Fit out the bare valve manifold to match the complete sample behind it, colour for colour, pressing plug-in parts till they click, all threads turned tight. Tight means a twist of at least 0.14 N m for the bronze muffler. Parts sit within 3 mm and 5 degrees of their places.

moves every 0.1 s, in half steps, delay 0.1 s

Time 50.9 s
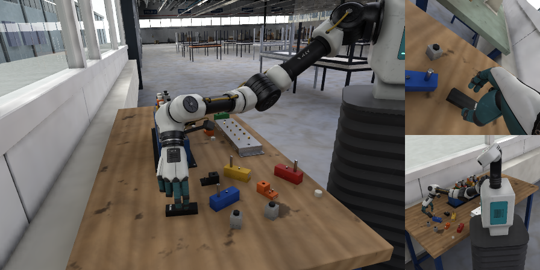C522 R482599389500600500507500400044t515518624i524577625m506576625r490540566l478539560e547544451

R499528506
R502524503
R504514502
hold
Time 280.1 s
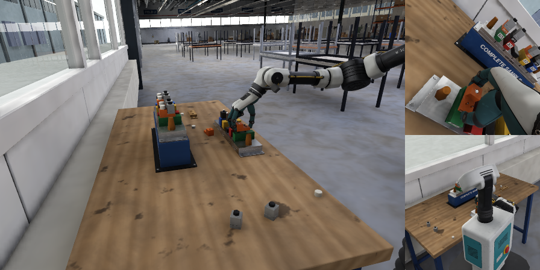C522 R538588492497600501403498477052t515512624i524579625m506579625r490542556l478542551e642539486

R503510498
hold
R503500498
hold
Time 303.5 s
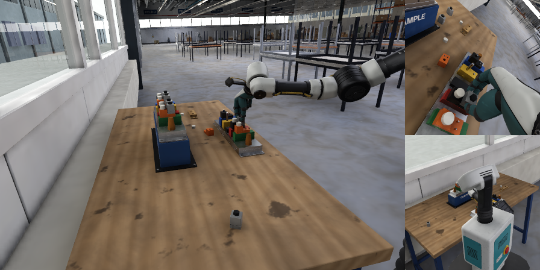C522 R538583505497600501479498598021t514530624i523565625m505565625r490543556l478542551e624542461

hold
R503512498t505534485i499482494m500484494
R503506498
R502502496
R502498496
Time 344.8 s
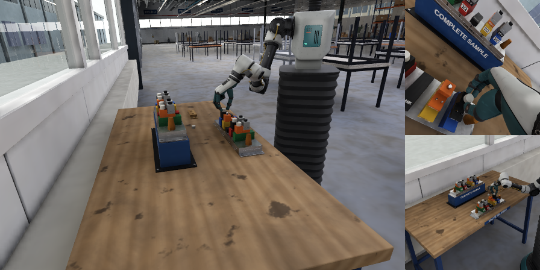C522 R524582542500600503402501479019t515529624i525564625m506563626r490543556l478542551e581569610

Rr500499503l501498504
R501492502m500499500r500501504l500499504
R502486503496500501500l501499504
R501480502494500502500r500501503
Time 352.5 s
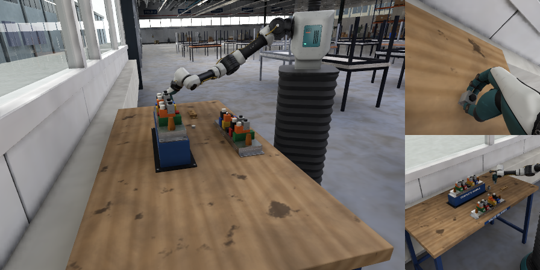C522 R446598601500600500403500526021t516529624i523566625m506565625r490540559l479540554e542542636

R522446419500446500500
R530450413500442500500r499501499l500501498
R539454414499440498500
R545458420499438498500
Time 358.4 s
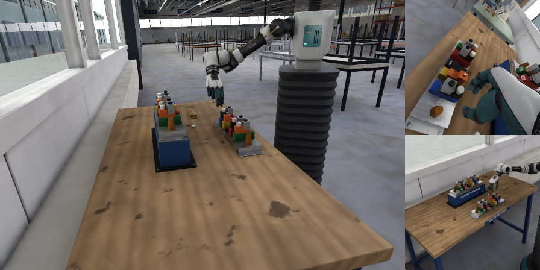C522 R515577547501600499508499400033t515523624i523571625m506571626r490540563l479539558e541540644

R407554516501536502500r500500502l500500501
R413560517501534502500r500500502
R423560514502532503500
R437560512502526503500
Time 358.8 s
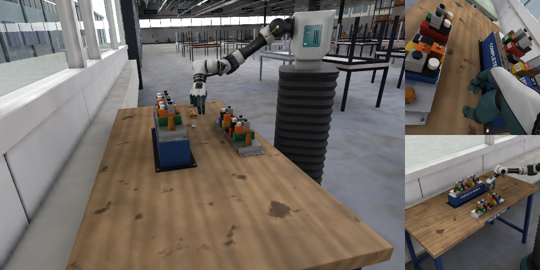C522 R496588550501600499482500402033t515523624i523571625m506571626r490540565l479539559e543543641

R460552507500518503500
R481540504500510503500
R494522502
hold
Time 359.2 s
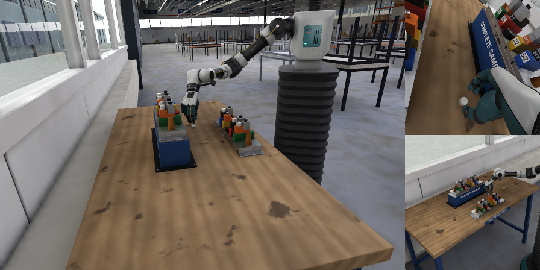C522 R486599552500600500469500405033t515523624i523571625m506571626r490540566l479539560e546547635

hold
hold
R506512501
R506524501
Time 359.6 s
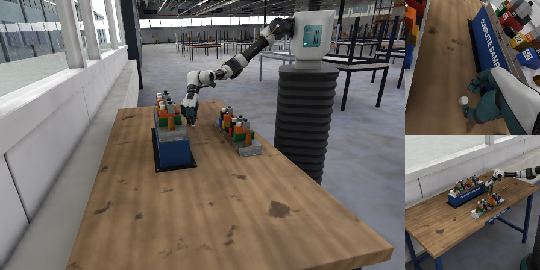C522 R485600552500600500469500405033t515523624i523571625m506571626r490540566l479539560e547548634

R503530500
R503522500500498500500
R503512500
hold
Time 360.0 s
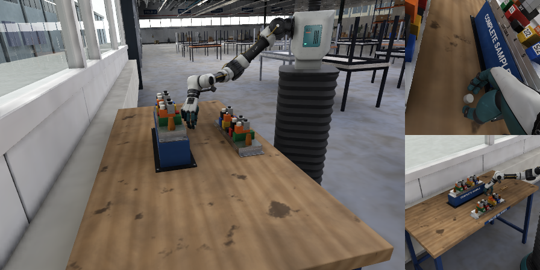C522 R486606552500600500469500405033t515523624i523571625m506571626r490540566l479539560e548550632

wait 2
Rt500505500i500495500m500494500
hold
Ri500495500m500494500
Rt500504500i500495500m500494500
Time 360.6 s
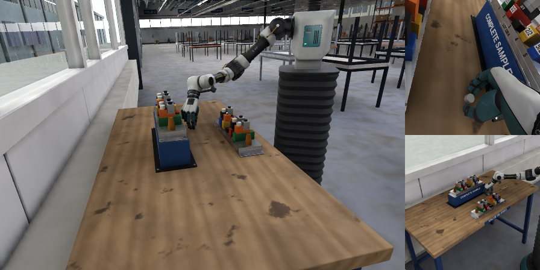C522 R486606552500600500469500405026t515526624i523567625m506567626r490540566l479539560e549550632

Rt500504500i500495500m500494500
Rt500504500i500495500m500494500
Rt500504500i500495500m500495499
Rt500499500i500495500m500499499
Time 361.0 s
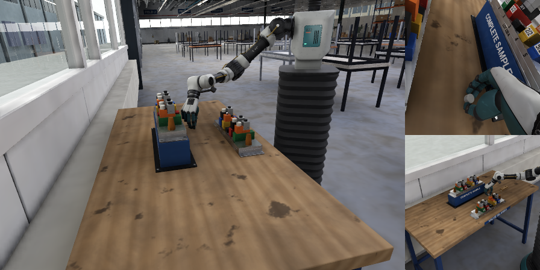C522 R486606552500600500469500405016t515530624i523562625m506561626r490540566l479539560e549550632

Rt500510497i499496498m500495497r500500499l500500499
Rt502520493i499493497m500491496r500500497l501500497
hold
Ri499493497r500500497l501501497
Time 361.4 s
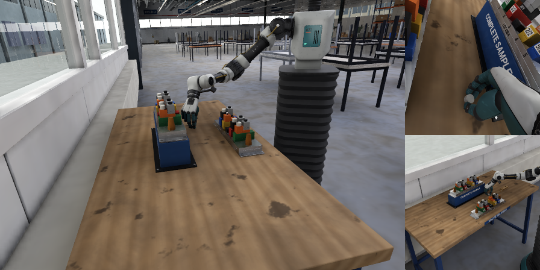C522 R486606552500600500469500405013t515531624i524559625m507559625r490540564l479539558e549550632

Rt501517495i498492497m499491496r500500497l501501497
R503494500
R504484499r500500497l500500498
R506468498
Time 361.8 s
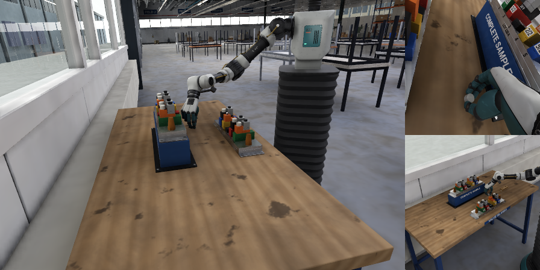C522 R486606552500600500469500405012t515533624i524560625m506559625r490540561l479540555e549550632

R518450491r500501497l500500498
R537436483
R559430472
R572428462t502518494i499491497m499490496r499501499l500501499
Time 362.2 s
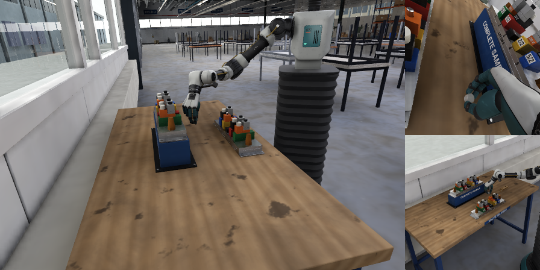C522 R489598551500600500469500405012t515533624i523560625m506559625r490541558l479540553e547548635

R580432456500502500500t502520492i498490496m499489495
R584436453t502523491i498489496m499488494r500501499
R589442452t502524491i498488496r500502499l500501499
R589448452t502523491
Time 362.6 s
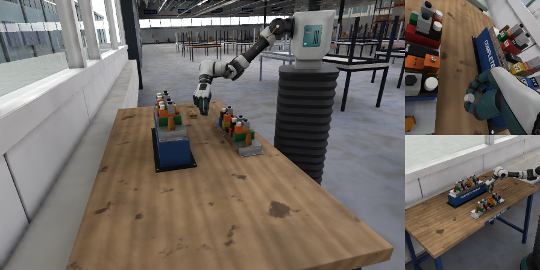C522 R504585542499600500468500405011t516533624i523560625m505559625r490541557l478541552e550551634

R587456453
R583466454
R567482463
R547502476t501520493i498489496m501490496
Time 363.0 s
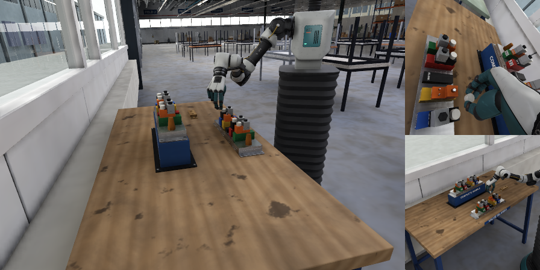C522 R520577533499600500468500405011t516533624i524560625m505558625r490543556l478542551e558558624

R524512489t501515495i498491497m501492497
hold
R503502500m499491496
hold
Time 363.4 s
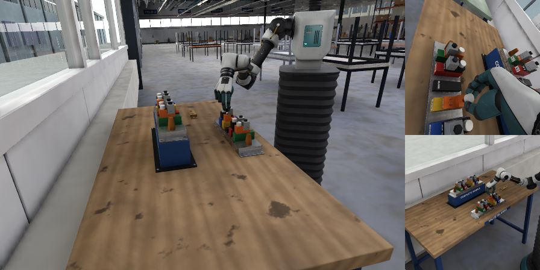C522 R527578530500600500468500405012t516533624i524560625m507559626r490543556l478542551e564562619

hold
R503502500
R503506500
R503508500
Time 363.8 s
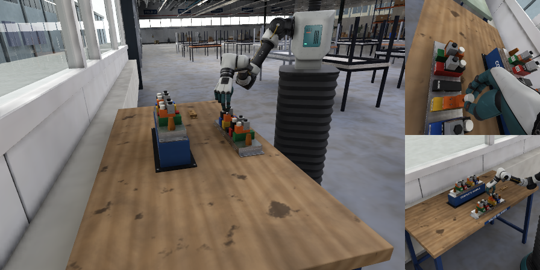C522 R526579530500600500469500405011t516533624i524560625m506559626r490543556l478542551e564562619

R503506500
R501506502
R501506502
R503506500
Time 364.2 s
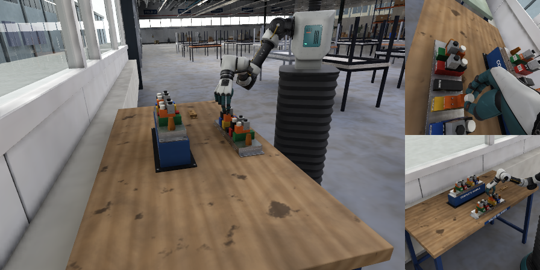C522 R526581530500600500469500405012t516533624i524560625m506559626r490543556l478542551e565562619

R503506500
hold
hold
hold
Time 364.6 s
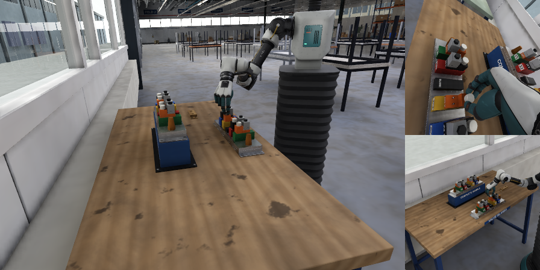C522 R526582530500600500468500405011t516533624i524560625m506559625r490543556l478542551e565563620

Rt500512496i498493497m500493497
Rt500504499i499498499m500498499
Rt500499500i500501500m500501500
Rt500497500i501503500m500503500
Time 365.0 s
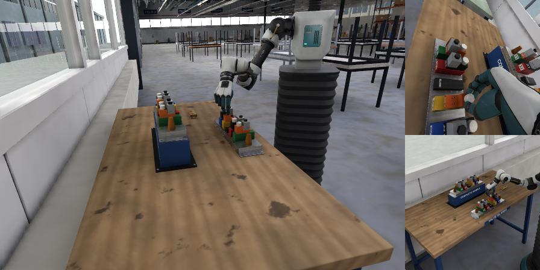C522 R526582530500600500469500405013t515532624i523560625m506560626r490543556l478542551e565563620

Rt500496500i500505500m500505500
Ri500504500
Rm500504500r500499502l500499501
Ri500501500r500498504l500499504
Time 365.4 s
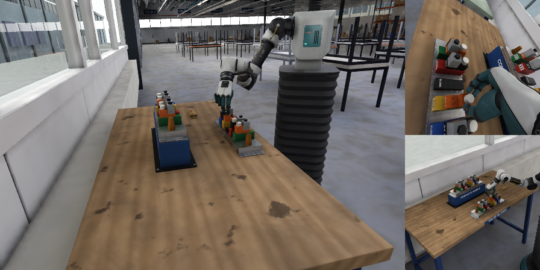C522 R526582530500600500469500405022t515528624i524565625m506564626r490543556l478542551e565563620

Ri500501500r500499503l500499503
R503490500r500499506l501499505
R502482499
R502476496r500499505l500500503
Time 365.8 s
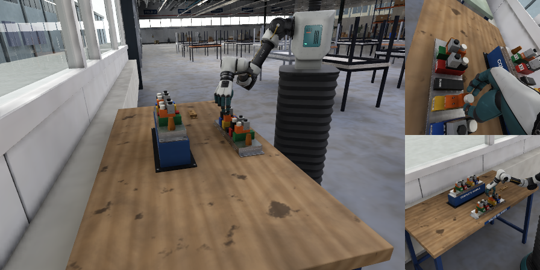C522 R526582530500600500469500405024t515527624i524566625m506566626r490541562l478540556e565563620

R498478491r500500502l500500502
R497484482r500500502
R495490476
R496496478l501500501
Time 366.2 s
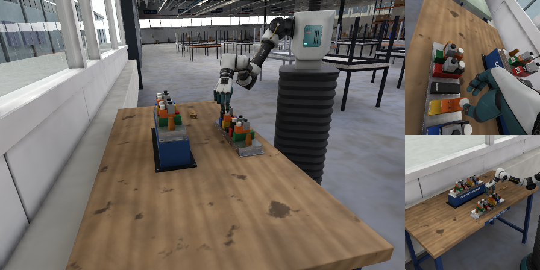C522 R525578527500600500469500405024t515527624i524566625m506566626r490541565l478540558e565562617

R499500486
R501506494
R502510499
R502512503500500500500
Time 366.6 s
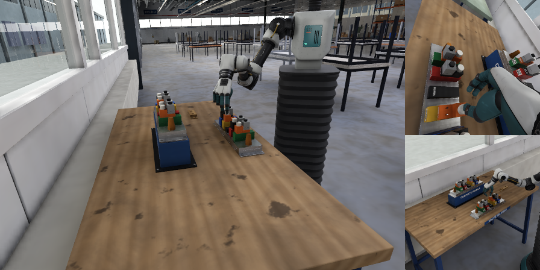C522 R525579524500600500469500405024t515527624i524566625m506566626r490541566l479540559e566561613

R504518502
R503524500
R503528500t499499501
R501528502l500499500
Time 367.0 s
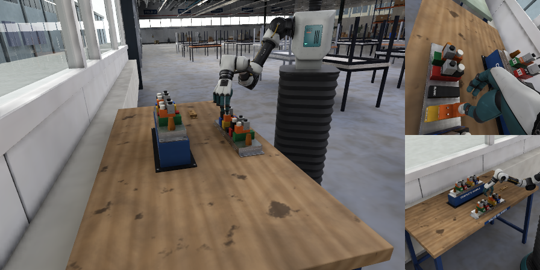C522 R525580524499600500469500405023t515528624i524566625m506566626r490541566l479540559e566561612

R501526502t499498501
R500518500
R502510499
R502500499t499496502
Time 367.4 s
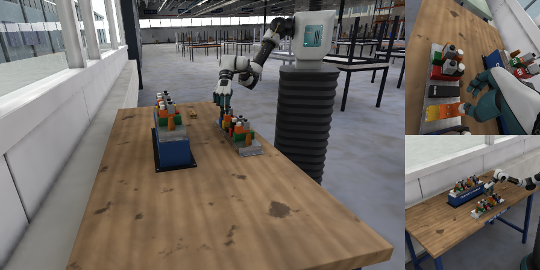C522 R525580525500600500469500405022t515529624i524566625m506566626r490541566l479539559e566561612

R503492500
R504492502
hold
R504494502t500501499
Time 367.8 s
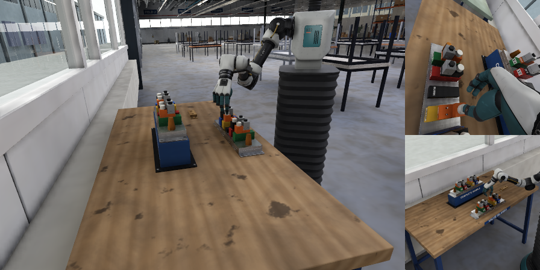C522 R525579524500600501469501405026t515525625i524566625m506566626r490541566l479539559e566561612

Rt500502499
hold
R500488503t500492499i500509500m500509499
R493474508500504500500t500492500m500509500
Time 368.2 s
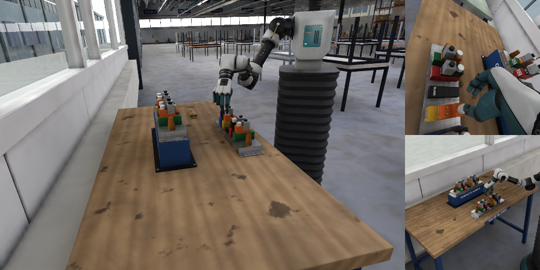C522 R525579524500600500469500405025t515527625i524567625m506566626r490541566l479539559e566561613

R477464519500510500500
R454464536500520500500i500502500
R435472553500528500500
R419480562500534500500
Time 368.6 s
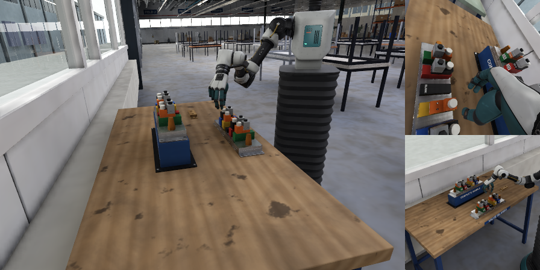C522 R518573529500600500460500408041t515519625i524575625m506575626r490541566l479539559e561559615

R414488566500536500500
R414494566500536500500
R414500566500536500500
R414504566500536500500
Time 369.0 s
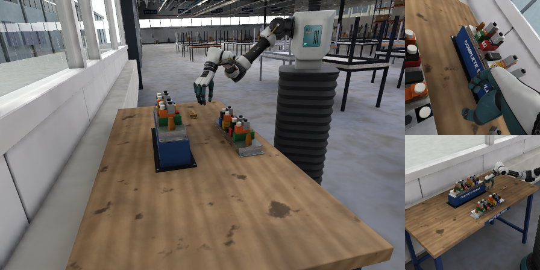C522 R501572542501600500439501421041t515519625i524575625m506575626r490541566l479539559e551552628

R414508566501536502500
R416512564500536503500
R416518564500536503500
R416522564500536500500
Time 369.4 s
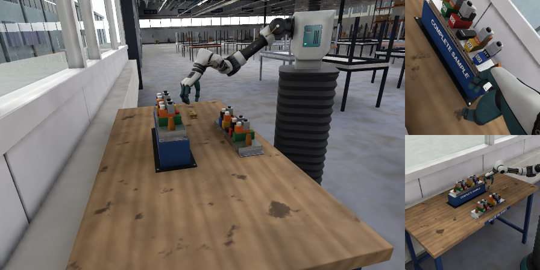C522 R483574555500600500421500438041t515519625i524575625m506575626r490541566l479539559e544544637

R417530563500536500500
R421538561501534502500
R430548554501530502500
R445556543501524502500
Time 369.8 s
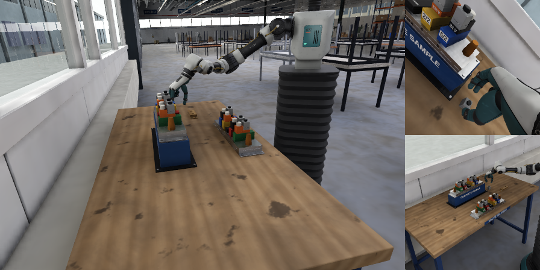C522 R466581567501600500409501459041t515519625i524575625m506575626r490541566l479539559e542541639

R464556529501516502500
R483548515501508502500
R496532505500504503500
R503514500
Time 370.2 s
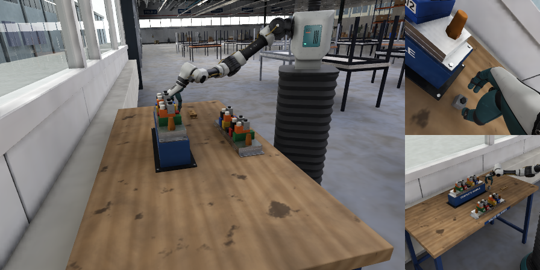C522 R459592573501600500405501468041t515519625i524575625m506575626r490541566l479539559e544544634

hold
R503496500500500500500
hold
hold
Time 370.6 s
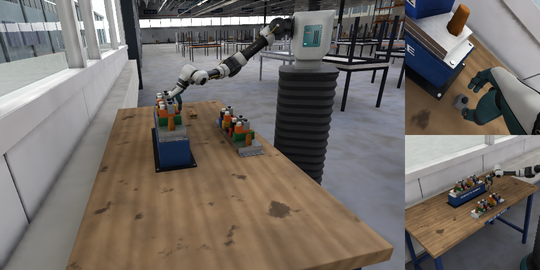C522 R459594573500600500405500469041t515519625i524575625m506575626r490541566l479539559e545545633

R503506500
R504518499
R504528499
R503530500
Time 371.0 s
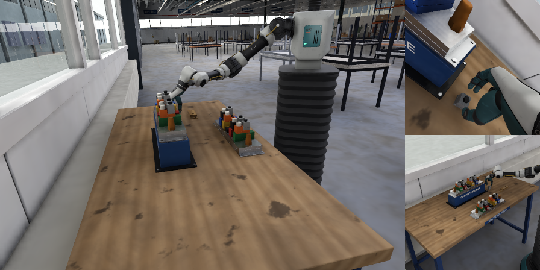C522 R459596573500600500405500469041t515519625i524575625m506575626r490541566l479539559e545546633

R503526500
R503518500
hold
hold
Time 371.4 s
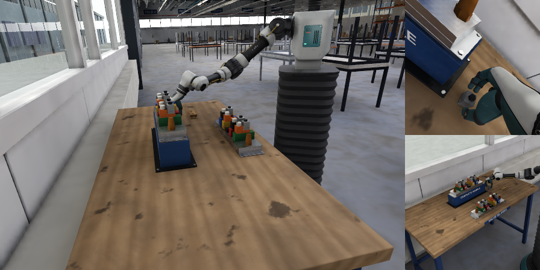C522 R459602572500600500405500469041t515519625i524575625m506575626r490541566l479539559e547547630

R504496502
hold
hold
Rt500513500i500488500m500488500
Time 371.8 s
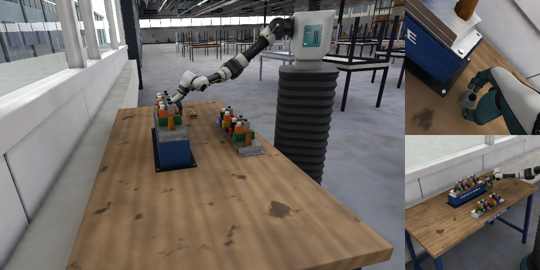C522 R459602573500600500405500469041t515519625i524575625m506575626r490541566l479539559e547548630

hold
R503496500t500513500i500488500m500487500
Rt501507498i499497499m500497498
Rt502521492i498492497m500492495r500500497l500501498
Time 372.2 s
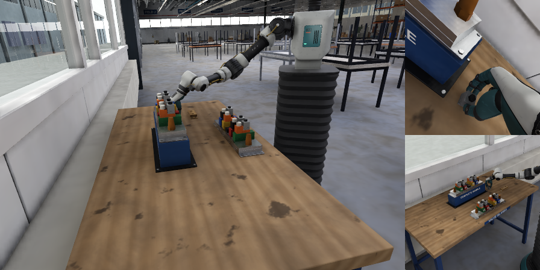C522 R459602572500600500405500469023t514527626i524565626m506565627r490541566l479539559e547548630

Rt504533485i497486494m499486492l501500497
R503494500t504534485i498484494m499484493r500500497l501500497
R503492500i498482494m499483493r500500497l501501498
R503482500r500500497l500500498
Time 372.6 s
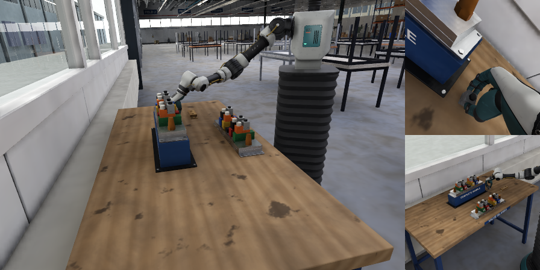C522 R459602572500600500405500469021t515530624i524566625m505566625r490540563l479539556e547548630

R503466500r500500497l500500498
R509444498500496500500r500500497l500500498
R520424493500490500500
R537414483500480500500r500501497l500501498
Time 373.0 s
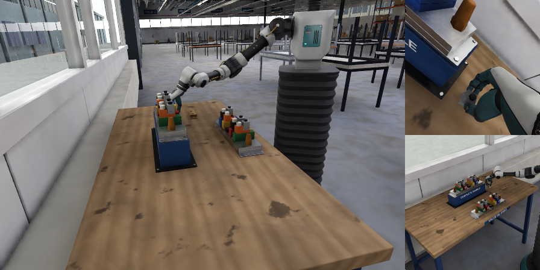C522 R460595572500600500405500467021t515530624i524566625m505566625r490540559l479540554e545546632

R559418469500468500500
R579430459500458500500
R589440452500452500500r499501499l500501499
R595450450500448497500
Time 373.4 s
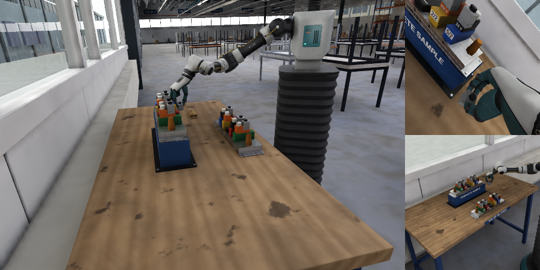C522 R471580566499600500415499447021t515530624i524566625m505566625r490541557l479540552e541540643

R595456447500448497500
R595462447499446498500r500502499
R597468446499446498500
R598472445499444498500
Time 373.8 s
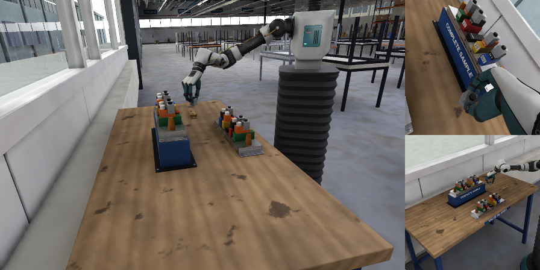C522 R490572556499600500439500420021t515530624i524566625m505566625r490543556l478541551e539535648

R600476444499444498500
R602480442500444500500
R602482442500444500500t503532487
R600490444500444500500
